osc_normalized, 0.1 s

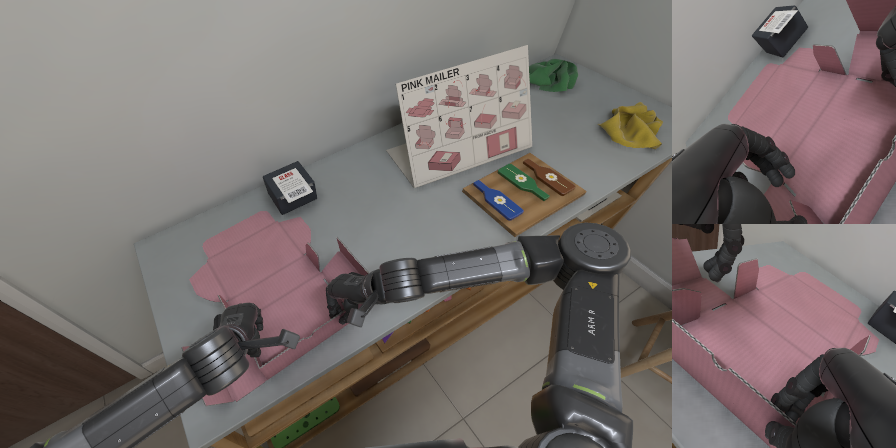R 479 -137 805, -8 25 -97, 95 32 0, 0, tips 17 38 124, 25 53 126, 6 49 122, -10 43 56, -22 42 51. L 505 38 862, 0 2 -100, -94 34 1, 35, tips 15 -22 124, 23 -72 126, 7 -71 125, -10 -40 63, -22 -40 57. Base. Camera 164 -11 1561, 56 -26 -78, -50 -86 -8

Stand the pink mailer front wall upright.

[0.000, 0.000, 0.000, 0.000, 0.000, 0.000, 1.00, 0.000, 0.000, 0.000, 0.000, 0.000, 0.000, 0.000, 0.000, 0.000, 0.000, 0.000, 0.000, 0.000, 0.000, 0.000, 0.053, 0.016, 0.009, 0.002, 0.004, -0.107, 0.27, 0.000, 0.000, 0.000, 0.000, 0.000, 0.000, 0.000, 0.000, 0.000, 0.000, 0.000, 0.000, 0.000, 0.000, 0.000, 0.000, 0.000, 0.000]
